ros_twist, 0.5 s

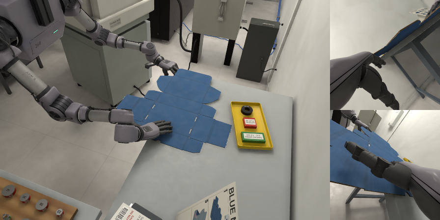R 614 -120 768, 12 20 -97, 48 85 23, 96, tips 120 30 46, 30 140 101, 5 154 102, -20 141 100, -44 122 86. L 575 369 735, 59 -24 -77, -71 29 -64, 96, tips 15 12 123, 26 -106 124, 5 -106 126, -11 -40 66, -27 -38 60. Base. Camera 898 -796 1695, -22 67 -71, 95 32 1

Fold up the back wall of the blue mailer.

right_twist: {linear: {x: 0.000, y: 0.000, z: 0.000}, angular: {x: 0.00, y: 0.00, z: 0.00}}
right_gripper: {position: 0.096}
right_thumb: {thumb_x: 0.000, thumb_y: 0.000, thumb_z: 0.000}
right_index: {index_x: 0.002, index_y: 0.012, index_z: -0.011}
right_middle: {middle_x: 0.000, middle_y: 0.001, middle_z: -0.002}
right_ring: {ring_x: 0.001, ring_y: -0.003, ring_z: 0.005}
right_little: {little_x: 0.000, little_y: 0.000, little_z: 0.000}
left_twist: {linear: {x: 0.001, y: -0.018, z: 0.177}, angular: {x: -0.01, y: -0.01, z: -0.05}}
left_gripper: {position: 0.096}
left_thumb: {thumb_x: 0.000, thumb_y: 0.000, thumb_z: 0.000}
left_index: {index_x: 0.000, index_y: 0.000, index_z: 0.000}
left_middle: {middle_x: 0.000, middle_y: 0.000, middle_z: 0.000}
left_ring: {ring_x: 0.000, ring_y: 0.000, ring_z: 0.000}
left_little: {little_x: 0.000, little_y: 0.000, little_z: 0.000}
cmd_vel: {linear: {x: 0.000, y: 0.000}, angular: {z: 0.000}}
